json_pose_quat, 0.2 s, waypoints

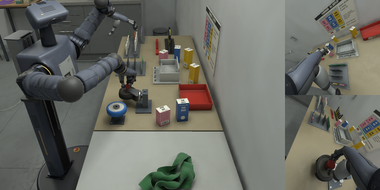R 427 30 116, 0 0 -100, 31 95 0, 26, tips 15 26 124, 24 67 125, 6 67 125, -10 42 57, -22 41 51. L 346 292 301, 0 0 -100, -79 -61 0, 96, tips 15 36 106, 21 -129 107, 4 -130 108, -13 -131 104, -31 -125 83. Base. Camera 776 -1053 801, -20 81 -55, 98 22 -3
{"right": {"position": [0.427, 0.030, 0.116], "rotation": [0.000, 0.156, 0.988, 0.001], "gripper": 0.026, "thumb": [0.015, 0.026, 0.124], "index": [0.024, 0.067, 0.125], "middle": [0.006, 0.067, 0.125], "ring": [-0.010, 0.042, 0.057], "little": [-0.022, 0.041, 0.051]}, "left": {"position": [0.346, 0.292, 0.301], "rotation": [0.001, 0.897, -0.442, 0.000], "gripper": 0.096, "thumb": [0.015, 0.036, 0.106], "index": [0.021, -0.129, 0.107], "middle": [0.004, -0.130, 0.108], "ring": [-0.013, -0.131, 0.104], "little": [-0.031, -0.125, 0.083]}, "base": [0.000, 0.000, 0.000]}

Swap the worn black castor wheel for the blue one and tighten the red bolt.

{"right": {"rotation": [0.000, -0.018, 1.000, 0.001], "gripper": 0.011, "thumb": [0.016, 0.045, 0.118], "index": [0.022, 0.057, 0.123], "middle": [0.006, 0.059, 0.122], "ring": [-0.010, 0.042, 0.056], "little": [-0.021, 0.041, 0.051]}, "left": {"thumb": [0.015, 0.037, 0.107], "ring": [-0.013, -0.131, 0.105], "little": [-0.031, -0.125, 0.084]}}
